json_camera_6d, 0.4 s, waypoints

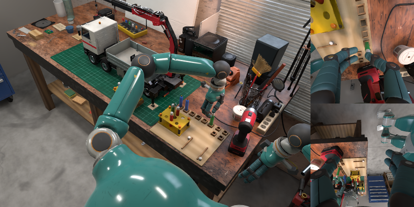R 339 214 860, -25 53 81, -67 51 -54, 110, tips 0 -64 146, 12 63 147, -12 63 147. L 254 38 1124, 0 72 70, 83 -39 40, 16, tips 0 15 143, 12 -18 147, -12 -18 147. Base. Camera 1735, 0 -73 -69
{"right": {"position": [0.339, 0.214, 0.860], "rotation": [0.702, 0.675, -0.227, -0.668, 0.512, -0.540], "gripper": 0.110, "thumb": [0.000, -0.064, 0.146], "index": [0.012, 0.063, 0.147], "middle": [-0.012, 0.063, 0.147]}, "left": {"position": [0.254, 0.038, 1.124], "rotation": [-0.562, -0.574, 0.595, 0.827, -0.394, 0.401], "gripper": 0.016, "thumb": [0.000, 0.015, 0.143], "index": [0.012, -0.018, 0.147], "middle": [-0.012, -0.018, 0.147]}, "base": [0.000, 0.000, 0.000]}

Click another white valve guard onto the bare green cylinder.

{"right": {"position": [0.340, 0.214, 0.861], "rotation": [0.702, 0.675, -0.227, -0.668, 0.512, -0.541], "gripper": 0.110, "thumb": [0.000, -0.064, 0.146], "index": [0.012, 0.062, 0.148], "middle": [-0.012, 0.062, 0.148]}, "left": {"position": [0.252, 0.046, 1.130], "rotation": [-0.561, -0.576, 0.594, 0.827, -0.378, 0.416], "gripper": 0.027, "thumb": [0.000, 0.026, 0.148], "index": [0.012, -0.019, 0.147], "middle": [-0.012, -0.018, 0.147]}, "base": [0.000, 0.000, 0.000]}
